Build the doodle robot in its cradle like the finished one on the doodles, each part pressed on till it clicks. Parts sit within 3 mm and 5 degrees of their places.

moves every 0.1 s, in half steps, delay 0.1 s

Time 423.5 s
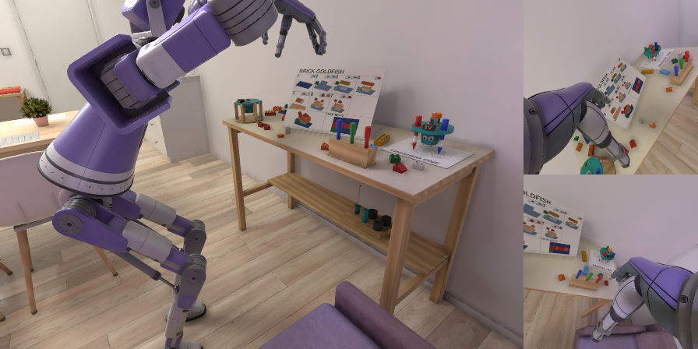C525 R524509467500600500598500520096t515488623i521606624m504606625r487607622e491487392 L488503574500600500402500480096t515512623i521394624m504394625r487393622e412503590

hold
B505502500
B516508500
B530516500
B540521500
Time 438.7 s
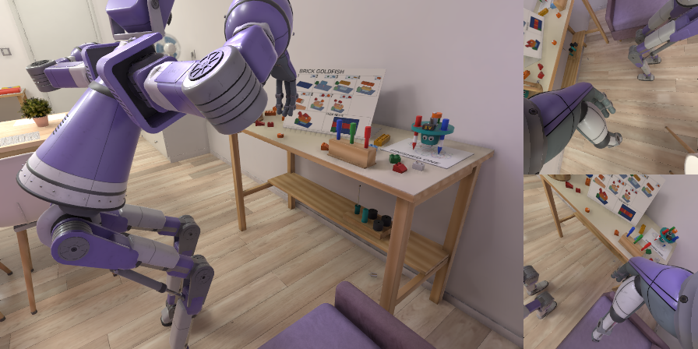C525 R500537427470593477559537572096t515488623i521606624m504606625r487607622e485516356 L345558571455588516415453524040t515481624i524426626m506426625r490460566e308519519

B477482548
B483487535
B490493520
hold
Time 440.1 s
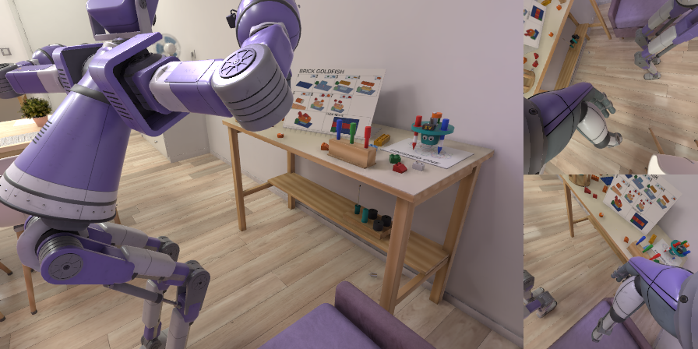C525 R499537431474593473549537579096t515488623i521606624m504606625r487606622e494516357 L326558552453588510413452513040t515481624i524426626m506426625r490460566e295519492

Ri502500500r502441455
Rr503465450
hold
Rr501500487
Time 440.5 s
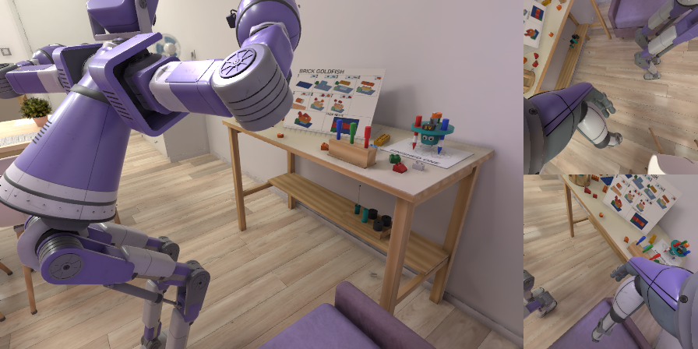C525 R499537431474593473549537579096t515488623i523606624m506606625r490540574e494516357 L326559552453588510413452513040t515481624i524426626m506426625r490460566e295519491

Rr500500495
R503496503t500504501i500493501m500496500
R514484514t500509501i500488501m500491500
R529476531503502497500t500511501i501486501m500488500
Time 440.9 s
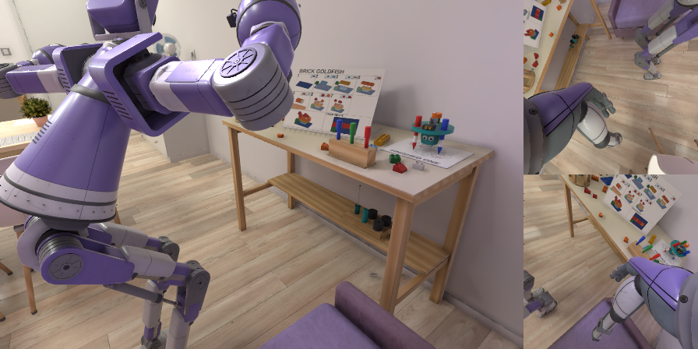C525 R499536431474593473549537579096t515490624i523600625m506604625r490540567e494516358 L326558552453588510413452513040t515481624i524426626m506426625r490460566e295519491

R548484552504504495500t500513500i501488500m500488500
R562498566505506494500t500512500i500489500m500488500
R568510572506508489500t500512500i500489500m500488500
R571516574507510488500t500513500i500489500m501488500
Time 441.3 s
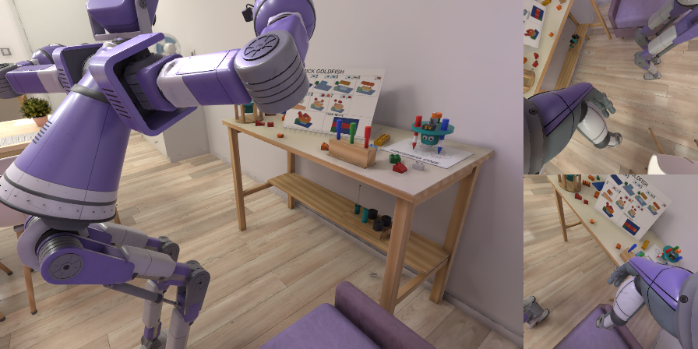C525 R510534443476594476553533578064t515506624i524584626m506588625r490540566e502512366 L326559552453588510413452513040t515481624i524426626m506426625r490460566e295519491

R570520573509510489500t500512500i500488500m501488500
R568522572510510488500t500510500i500489500m500488500e524492546
R570524573509510486500t500509500i500494500m500490500e525492549
R568522574509512486500t500502500i500496500m500495500e523492550
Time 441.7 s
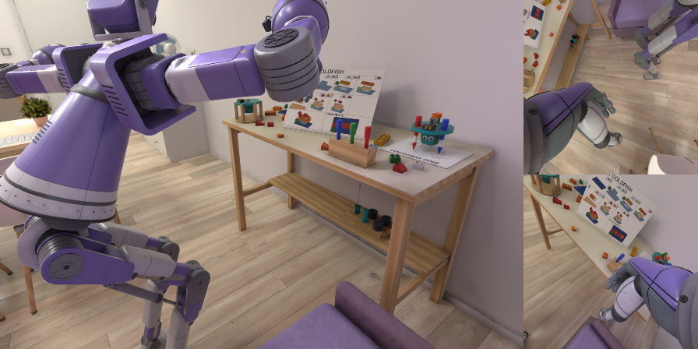C525 R525538459482597484561524576035t515520624i524570626m506572625r490540566e508510377 L326559552453588510413452513040t515481624i524426626m506426625r490460566e295519491

R568524574511512486500t500503500m500497500
R568524572511510486500t500501500
R570524573510510488500t501510498i499495498m500495498r500501498
R568524572509510486500t500503500i500500499m500499500r500500499
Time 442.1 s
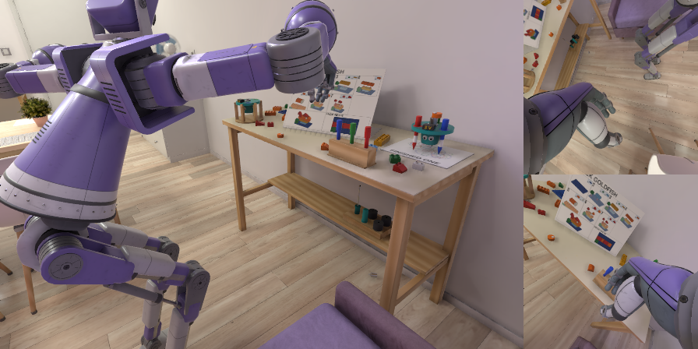C525 R540543475489599491568514572028t515524624i524567626m506568625r490540566e513509389 L326558552453588510413452513040t515481624i524426626m506426625r490460566e295519491

R568526574509510486500i500502500m500501500
R568528574509510489500m500502501r500500501
R566530570508508491500
R560534562505506491500
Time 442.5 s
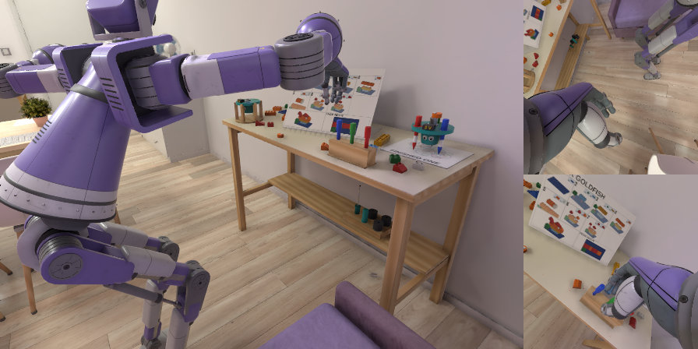C525 R555549492496600498574504567026t515527624i524568625m506568625r490540566e517511403 L326558552453588510413452513040t515481624i524426626m506426625r490460566e295519491

R544534544504504493500e503508547
R528530529
R513514513
hold
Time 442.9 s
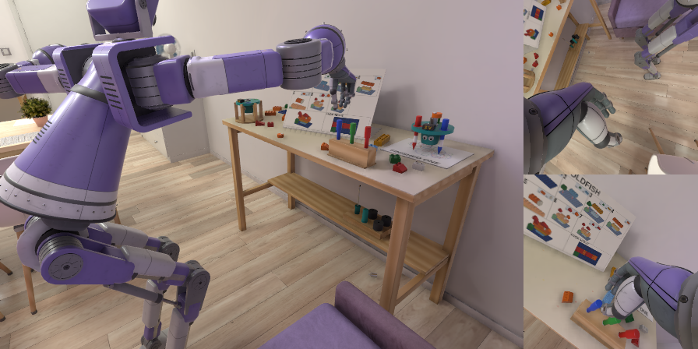C525 R563555500499600499576501566026t515526624i524568625m506568625r490540566e517513414 L326559552453588510413452513040t515481624i524426626m506426625r490460566e295519492

hold
R503522497
R503544497
R501556498
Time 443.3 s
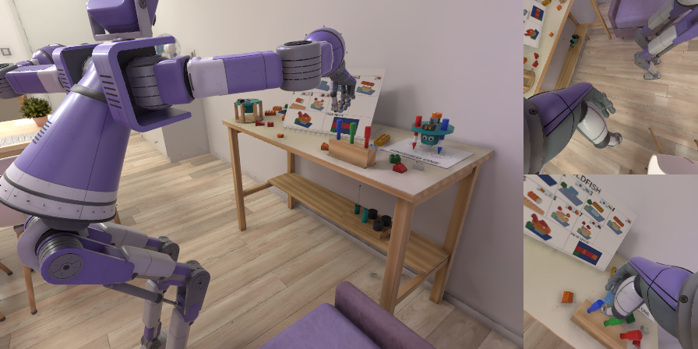C525 R563558500500600499576500565026t515526624i524568625m506568625r490540566e518514414 L326559552453588510413452513040t515481624i524426626m506426625r490460566e295519491

R498552499
R498544499
R500532500
R500516500
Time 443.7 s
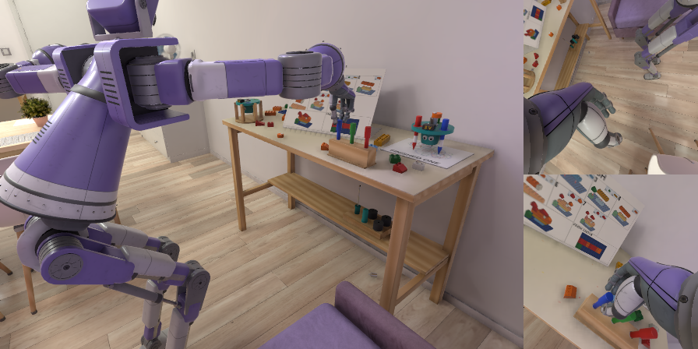C525 R563569500500600499576500566026t515526624i524568625m506568625r490540566e518518414 L326558552453588510413452513040t515481624i524426626m506426625r490460566e295519492

R500504500
R500500500
hold
Rt500504500i500498500m500497500
R500502500t500506500i500496500m500495500
Ri500496500m500495500
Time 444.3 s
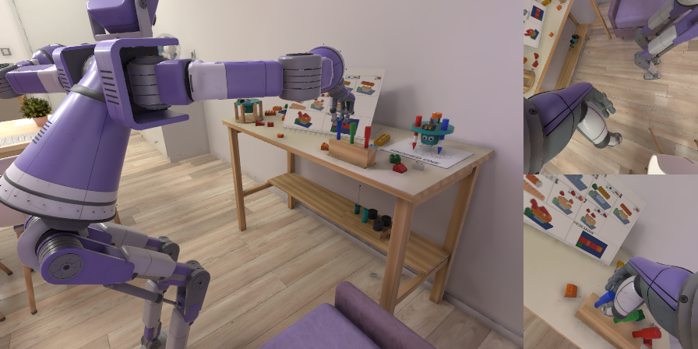C525 R563570500500600500576500566025t515527624i524567625m506567625r490540566e518519414 L326559552453588510413452513040t515481624i524426626m506426625r490460566e295519492

Rt500505500i500496500m500495500
Rt500504500i500496500m500495500
Rt500505500i500496500m500494500
Rt500500499m500500499
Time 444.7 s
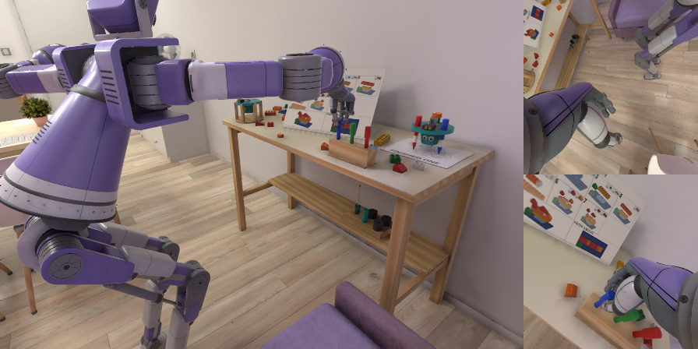C525 R563570500500600500576500566014t515533625i524562625m507561626r490540566e518520414 L326559552453588510413452513040t515481624i524426626m506426625r490460566e295519492

Rt500507497m500497498r500500499
Rt501514495i499496498m499494497r500500497
Rt501516495i499495498m499493497
Rt501511497i499496498m500494498r500500497
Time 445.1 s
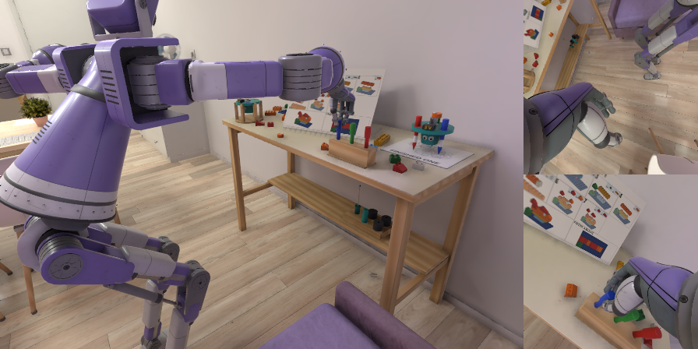C525 R563570500500600500576500566012t515534624i524561625m506560625r490540565e518520414 L326559552453588510413452513040t515481624i524426626m506426625r490460566e295519491

R500496500r500500497 L503500505
R500476500 L520502535500504510500
R500450500i499495499r500500497 L539506569500510518500
R500424500 L556516580498512519500e529488609
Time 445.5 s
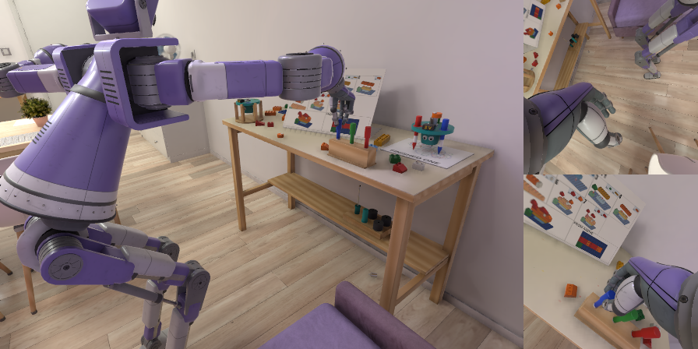C525 R563570500500600499576500566011t516534624i524561625m507560625r490541561e518519414 L327558554453588510413452513040t515481624i524426626m506426625r490460566e295517496

R495410496r500501497 L564528571497512516500
R473418473 L567538558498512512500
R450438448500498500500 L569550549497512510500
R434468433499496502500t500511497m499494497r500501498 L570558537496510507500
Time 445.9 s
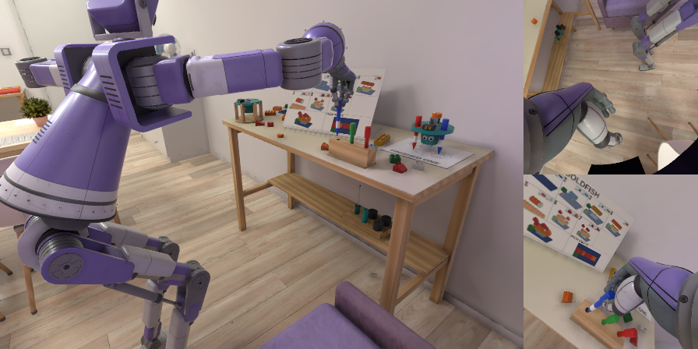C525 R562553499500600500575500566011t516534624i524561625m507560626r490541558e517512411 L338563570443581513422441521040t515481624i524426626m506426625r490460566e303515518

R428490427497496503500t500513496i499494498m499493497 L571564527493510505500
R429508423497496503500t500514496i499493498m499492497r500501499e481504409 L567570516493510502500
R430516419497494503500t500515495e474504409 L566574508493508502500
R432528418r500501500 L564576498492508501500
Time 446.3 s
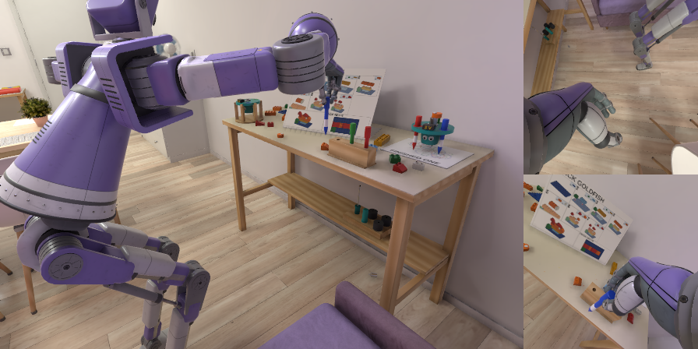C525 R547547483500600499574501568011t516535624i524561625m506560625r490542556e515512393 L355578577439578513427438531040t515481624i524426626m506426625r490460566e313516534

R436538421499496504500t501515495 L560578490490506500500
R443552427499494504500 L555578483491504498500
R449564432497494503500 L553578476491504498500
R457576442497496503500 L548578470488504498500
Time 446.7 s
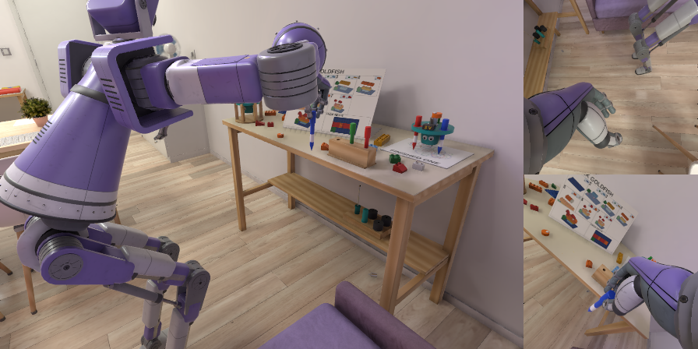C525 R533555466499600498571502570010t515535624i524561625m506560626r490543556e507515374 L368595576439579510429440538040t515481624i524426626m506426625r490460566e324520544

R464586449497496503500 L546578466488502498500
R475592461499494502500 L543576460490502497500e545524524
R483598470499494502500 L540576455488502495500e545526521
R491604480499496502500 L536574450487500497500e543530517
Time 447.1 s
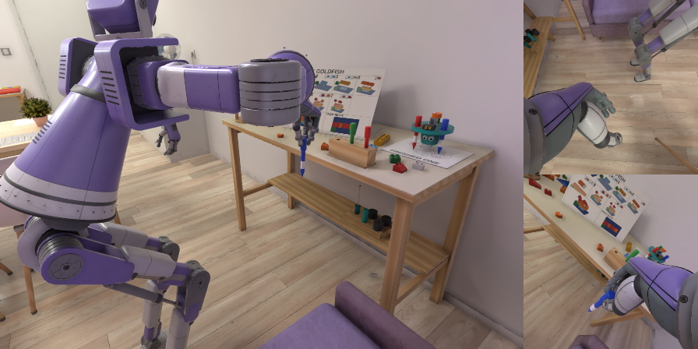C525 R525573455498600497568504573010t515535624i524561625m506560626r490543556e500518363 L378612568440580505430444544040t515481624i524426626m506426625r490460566e334526550

R496606486499496502500 L533574444487498497500e543536514
R499604489499496502500 L533568441487498497500
R500606487499496502500 L531568437487498497500
R499604489499496502500 L528566432487496497500
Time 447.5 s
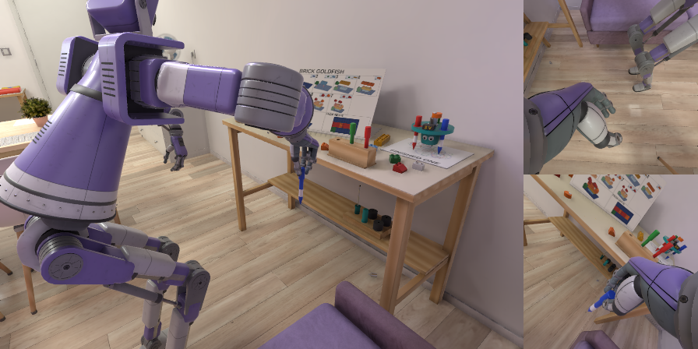C525 R524595451497600496566505575010t515535624i524561625m506560626r490543556e500521364 L386628556441581497428450549040t515481624i524426626m506426625r490460566e343533554

R500598490499496502500 L525564432487496497500
R499578492500496500500 L523560428487496497500
R499554494500498500500 L520554431488494498500
R500530497500498500500 L511534455493496499500
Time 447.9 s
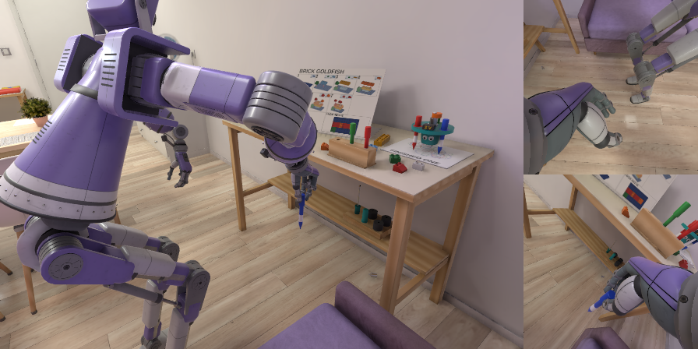C525 R524616449496600495563507577010t515535624i524561625m506560626r490543556e503526369 L392642541443581487426456552040t515481624i524426626m506426625r490460566e351542554

L504510485
hold
hold
hold
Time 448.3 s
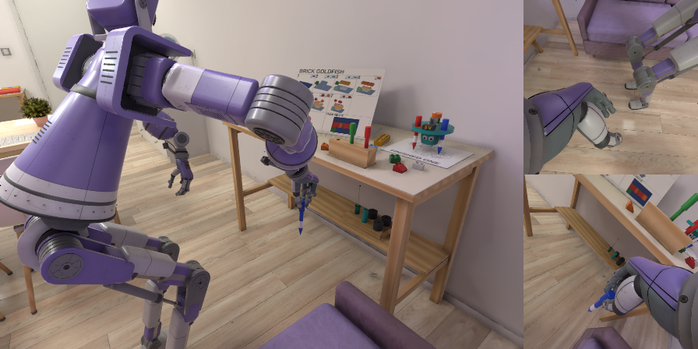C525 R524620448496600494563507578010t515535624i524561625m506560626r490543556e504527370 L393646535443581483425458552040t515481624i524426626m506426625r490460566e353546553

Rt500514495i499492497m500492496
L500500503
R502498501
hold
hold
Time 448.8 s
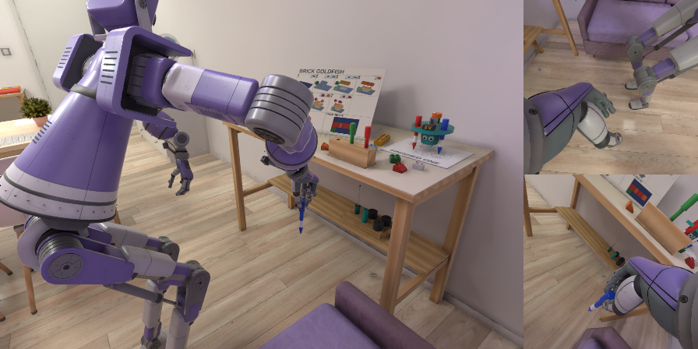C525 R524620448496600495563507578010t515534624i524560625m506559625r490543556e504527370 L394646535443581483425458552040t515481624i524426626m506426625r490460566e353546553

hold
R490514500501514514500e508498512
R480528499501530530500e512504520
R469538500499546546500
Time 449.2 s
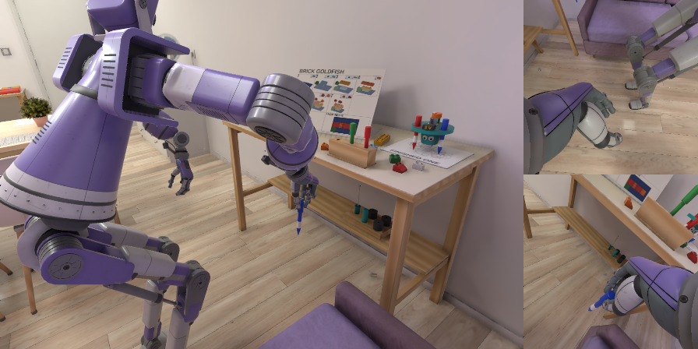C525 R522622448489599496567511573010t515534624i524560625m506559625r490543556e505527371 L394646535443581483425458552040t515481624i524426626m506426625r490460566e353546553

R459546500497558557500
R457544508497564560500 L500500500
R454540514496566561500
R455532520494566560500
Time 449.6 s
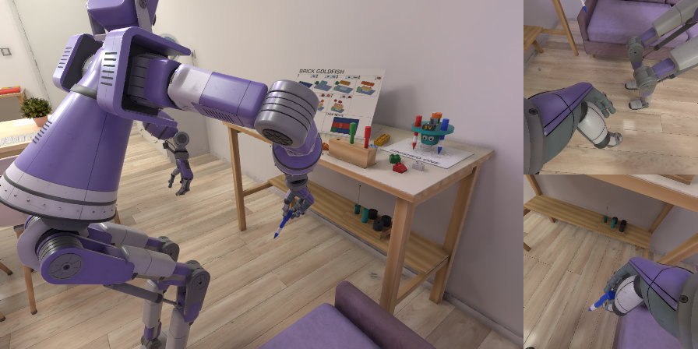C525 R512630450449586508581544539010t515534624i524560625m506559625r490543556e508531377 L394646535443581483425458552040t515481624i524426626m506426625r490460566e353546553

R455528523493568559500
R459522528491568558500
R462518534491568558500t502515495m500493497e507524532
R465516539490568559500
